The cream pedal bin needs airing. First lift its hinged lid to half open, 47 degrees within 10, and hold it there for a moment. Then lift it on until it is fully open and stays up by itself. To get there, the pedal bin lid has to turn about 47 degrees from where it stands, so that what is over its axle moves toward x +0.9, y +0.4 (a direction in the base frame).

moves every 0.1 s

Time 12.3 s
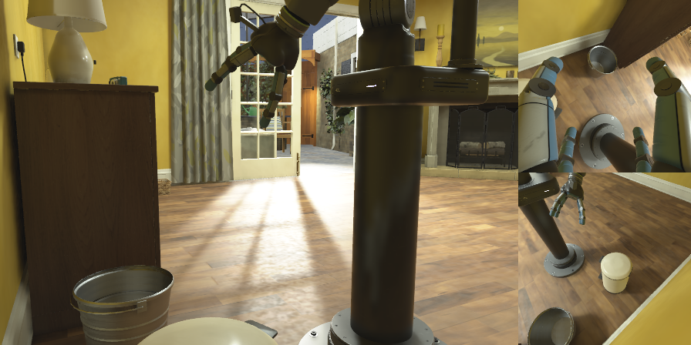C507 R494484458446573543571511570150t500414647i586500647m500586647r414500647e553363477

hold
Rt500508503i496500502m500496502r504500502
Rt500537510i481501507m500481507r519501507
Rt500569507i458503510m500458510r542502510
Rt500591489i447504507m499447508r553503508
Rt500579476i451503502m499450502r549502502
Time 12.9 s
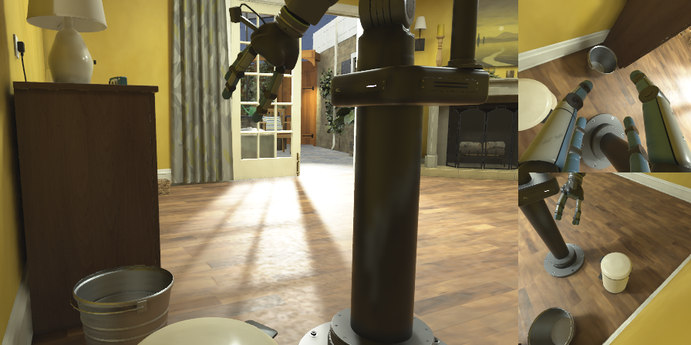C507 R494484458446573543571511570057t500479655i552503656m500553657r447502657e553363477

Rt500546478i469502499m499469499r531501499
Rt500518488i493501500m500490499r511500499
Rt500506495i497500499m500497499r503500499
Rt500500499i494498492m500491491r505499492
Rt500488507i492497473m501487474r506498475
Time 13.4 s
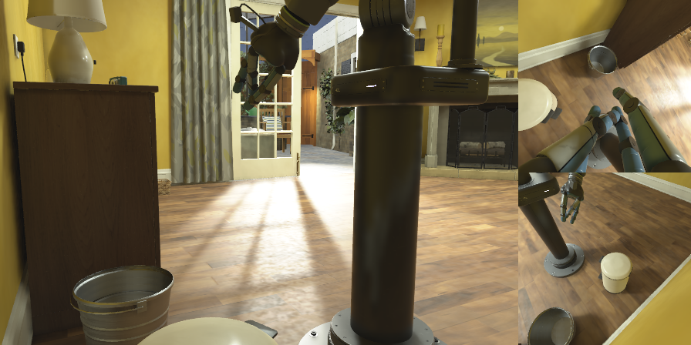C507 R494484458446573543571511570000t500521637i523504654m499527655r478503654e553363477

Rt500480510i497496459m501494458r501498458
Rt500479511i505497462m501497460r494498464
Rt500482509i509499478m501495470r491499477
Rt500493502m500503487
Ri504500497m500503495r497500497
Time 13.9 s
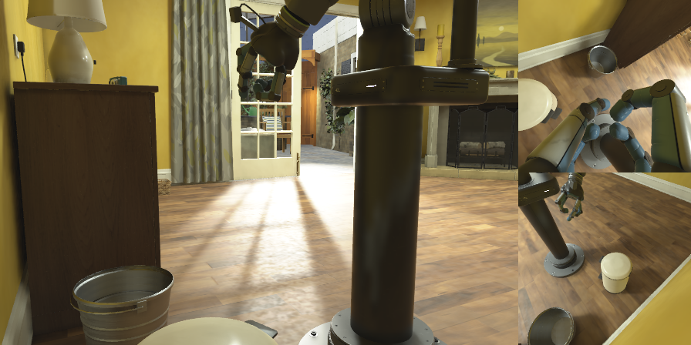C507 R494484458446573543571511570005t500500646i521500610m500522611r478500610e553363477

Rt500499500r499500498
R501506499502496499500
R503514497505489496500t500501500
R505525494508480494500
R507534492511473492500
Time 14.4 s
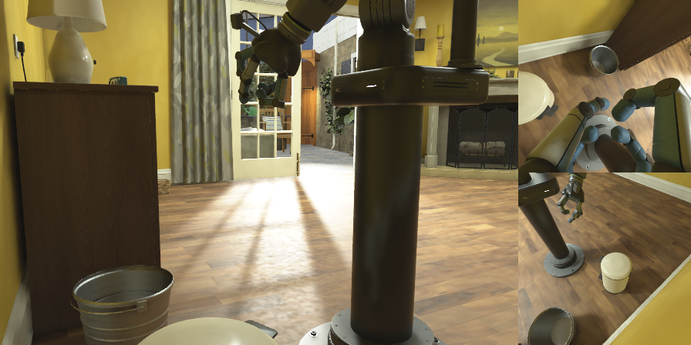C507 R494488457444573540563505577007t500500646i523500608m500523608r477500608e553365475

R508539491513469492500
R509541492515467492500
R508541492515466492500
R508540491516466493500
R508540492516467493500
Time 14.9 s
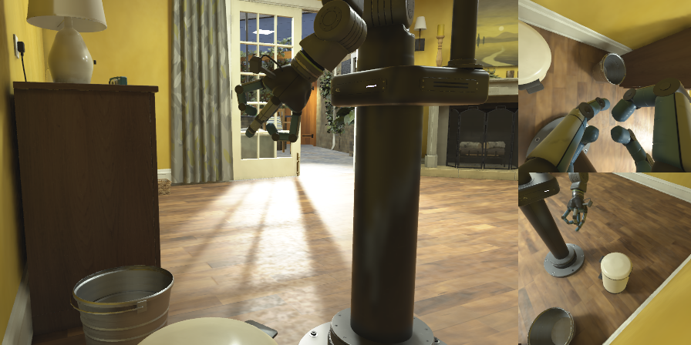C507 R497505453437572527519480596007t500500646i523500608m500524608r477500608e550374466

R508539492516467494500
R508539492516467494500
R508539492516466495500
R509539491516466496500
R508538492516466496500
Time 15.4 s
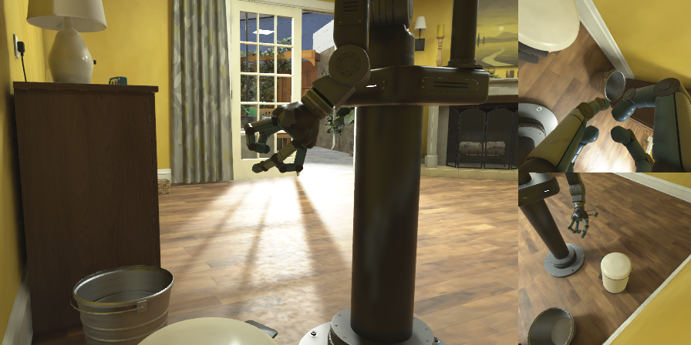C507 R500522449433573512469458585007t500500646i523500608m500524608r477500608e550386456

R509537492516467497500
R508537493516467497500
R509537493515466497500
R508537493515466498500
R508537493514465498500
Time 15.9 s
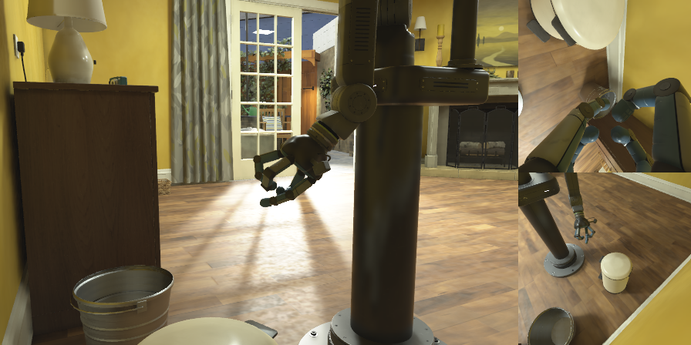C507 R504538445434575496433443548007t500500646i523500608m500524608r477500608e551400449

R508536493514465499500
R508536493513465499500
R508536493513465500500
R509536493512465501500
R509536493511464502500
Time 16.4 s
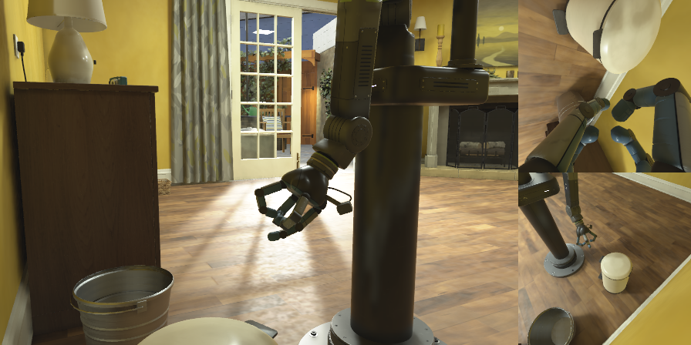C507 R508554441441578479421439495007t500500646i523500608m500524608r477500608e551414445

R509536494510464503500e505538494
R508537494509464503500e506540496
R508534494508466504500e506539497
R507530495506470504500e505535499
R506522496504478503500
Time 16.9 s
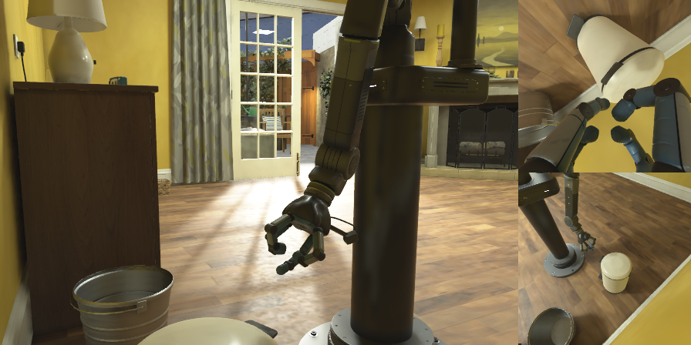C507 R512570438453580462439439449007t500500646i523500608m500524608r477500608e554431443

R503512498502488502500
hold
hold
hold
R498506498
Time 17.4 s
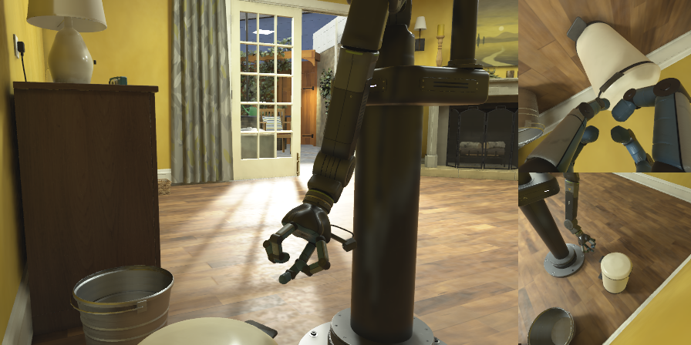C507 R512573437456579459446439442007t500500646i523500608m500524608r477500608e554434443

R496513496
R493523492
R492530490500500499500
R490536488
R490538488
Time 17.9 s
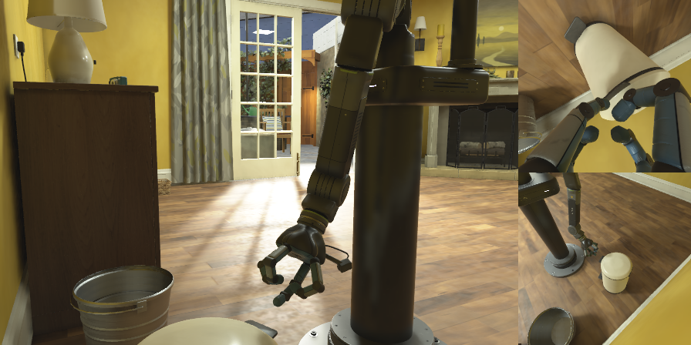C507 R509584433456580459445440442007t500500646i523500608m500524608r477500608e553443445

R490534487
R491528488500499499500
R490520488
R490514489
R490508488500500500500
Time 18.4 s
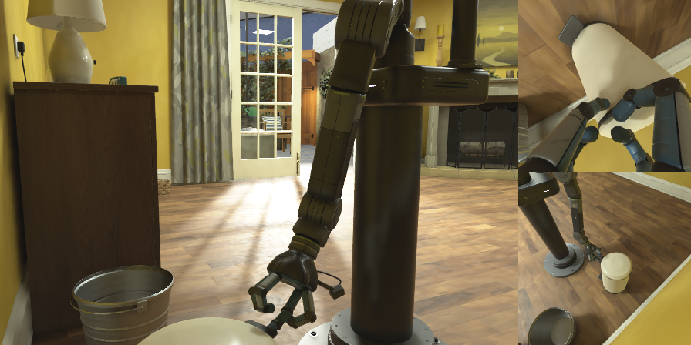C507 R505594428457580458445440442007t500500646i523500608m500524608r477500608e551454450

R491504489
R491498490
R493493492
R495488495
R498484498
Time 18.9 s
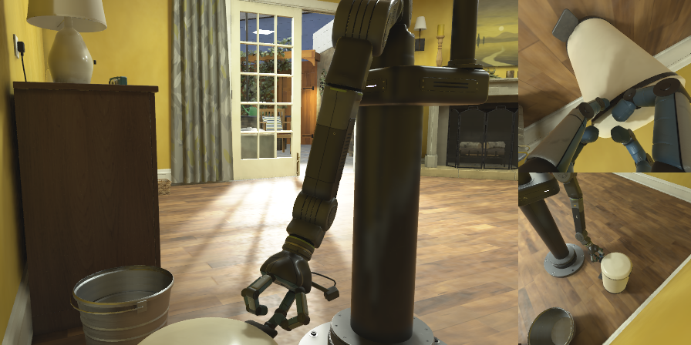C507 R502593425457580458445440442008t500500647i523500608m500524608r477500608e550454450

R499480500e503481492
R499475499e503476491
R499468498500501501500e503470490
R497462496499501501500e500464491
R495455493
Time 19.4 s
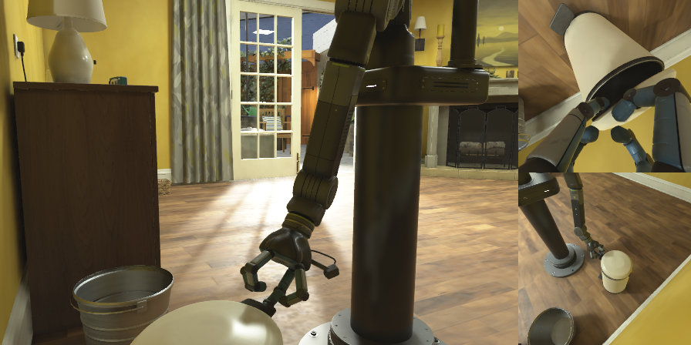C507 R501580424456579458445439442008t500499647i523500608m500524608r477500608e550443446

R492451491
R490449487499501501500t500502499
R487449485
R484450481
R482452479499501501500
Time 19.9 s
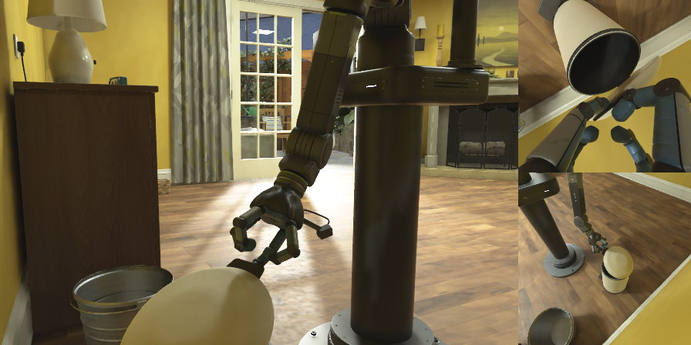C507 R496558418455579458445438444009t500499647i523500608m500524608r477500608e549423445

R481458478t500503498
R483465480
R485473483
R488481487
R493489492t500502499
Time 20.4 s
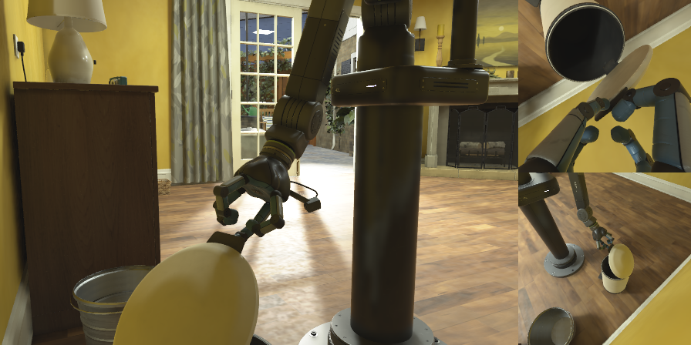C507 R489545410454578457445437444007t500500646i523500608m500524608r477500608e548411447

hold
hold
hold
Rt500501500
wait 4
Rt500500499
hold
hold
Rt500500501
hold
hold
hold
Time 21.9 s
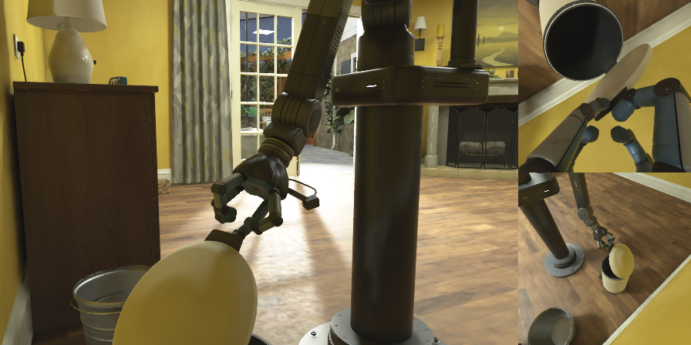C507 R489544410454578457445437444008t500500647i523500608m500524608r477500608e548410447

Rt500500499
hold
hold
Rt500501499
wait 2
R497496497
R494491492499501501500
R488484486
R484480481499500502500t500502500
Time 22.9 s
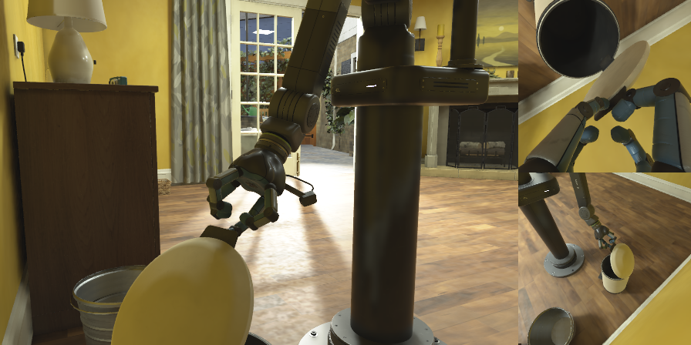C507 R486541407453577457445436445008t500499647i523500608m500524608r477500608e548409448

R479476476499499502500
R475474471498499502500
R471474466498500502500
R470477465498500502500
R471481466498500502500t500502499
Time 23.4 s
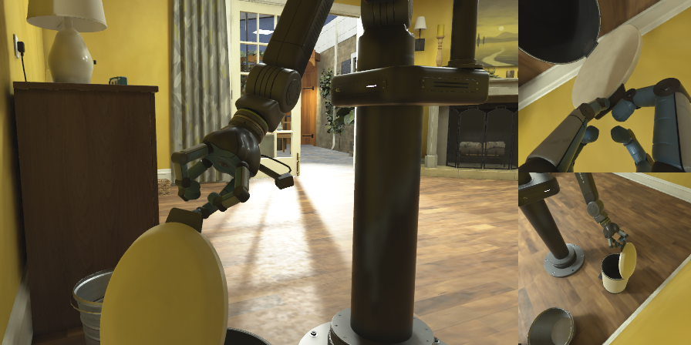C507 R475531394451575455448434446007t500500647i523500608m500524608r477500608e546406450

R472485468498499502500
R474489471t500501499
R477492474498500502500t500501499
R481495477
R484497480t500500499
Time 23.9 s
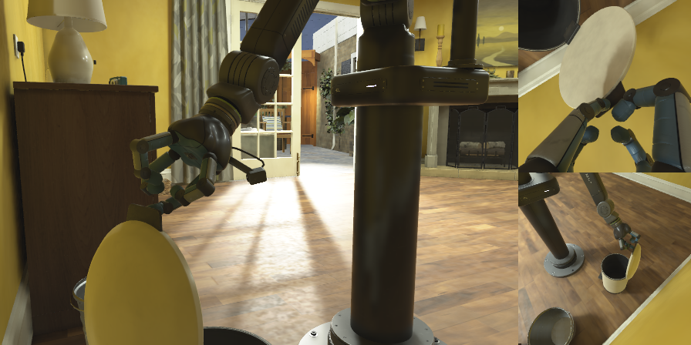C507 R464526382449572453450431448006t500501646i523500608m500524608r477500608e542411450

R485498483499500501500
R488498485t500499500
R489499488499499501500t500499501
R491499489
R491500491
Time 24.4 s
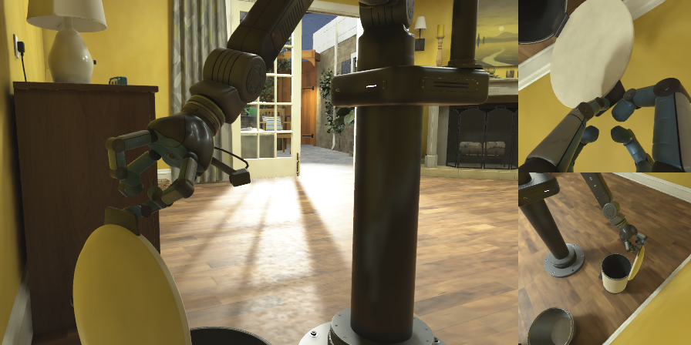C507 R459526376449572452451430448008t500500647i523500608m500524608r477500608e539417451

R493501492
R494500493
R495501494499500501500
hold
R498500498
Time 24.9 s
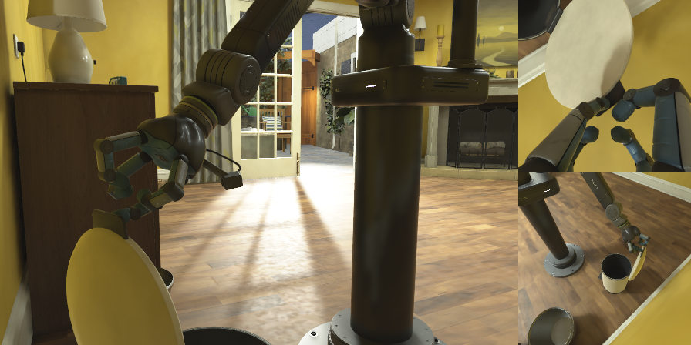C507 R457526373448571452451429449008t500500647i523500608m500524608r477500608e538421452

hold
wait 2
R505498506
R511495513501500499500
R520488523
R527482530502500498500
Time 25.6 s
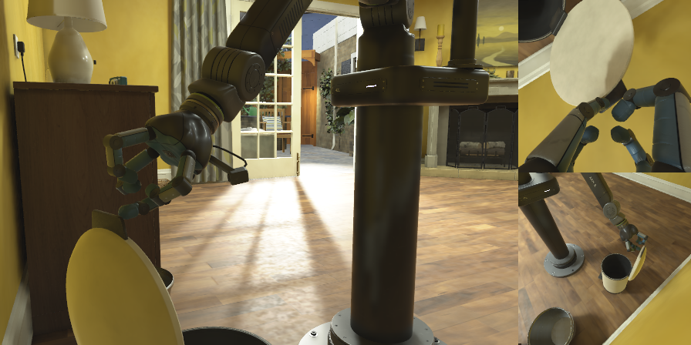C507 R460524377449571452451430448008t500500647i523500608m500524608r477500608e539415451

R532475537502500498500
R534470540503500497500
R533466538503500497500
R530466534
R522471526502500498500
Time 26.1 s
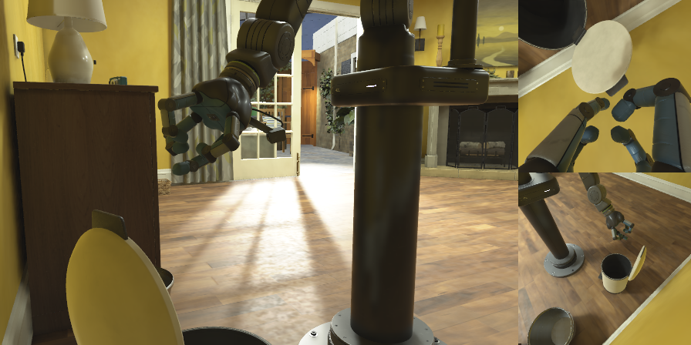C507 R474512393451574454449433446008t500500647i523500608m500524608r477500608e546391455

R516478518
R508487510
R504494504501500499500
hold
hold
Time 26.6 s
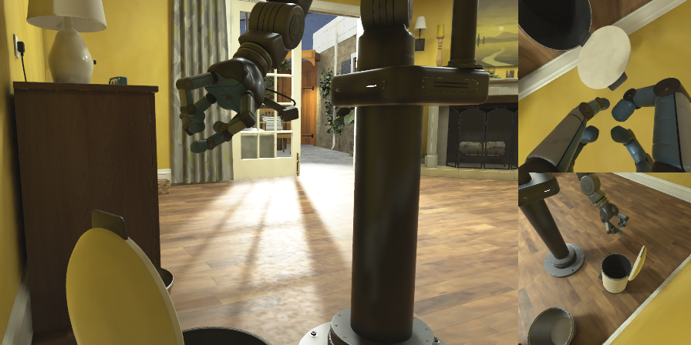C507 R478506397452576455448435445008t500500647i523500608m500524608r477500608e549384459

R500500500
hold
hold
hold
hold
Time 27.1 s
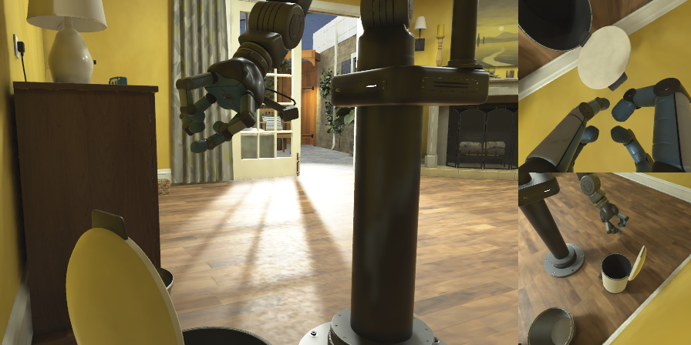C507 R478506397453576455447435445008t500500647i523500608m500524608r477500608e549384459

hold
hold
hold
hold
hold
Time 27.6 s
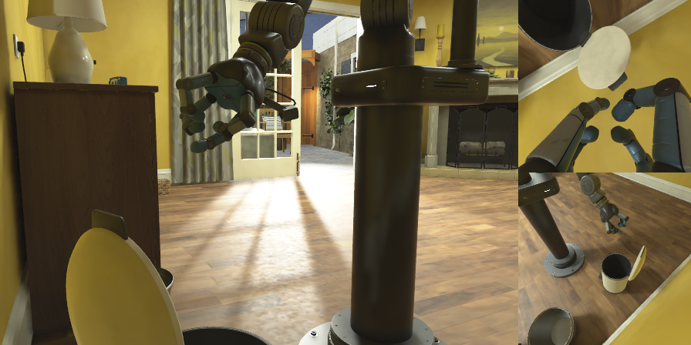C507 R478506397453576455447435445008t500500647i523500608m500524608r477500608e549384459

done
